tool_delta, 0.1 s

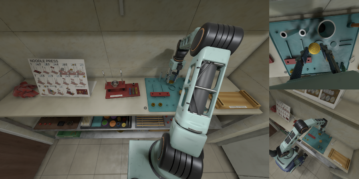R 315 529 567, 1 100 -8, 98 0 18, 50. Base. Camera 616, 0 76 65, 100 0 0

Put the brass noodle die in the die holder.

R510449490501502493496 B500500500
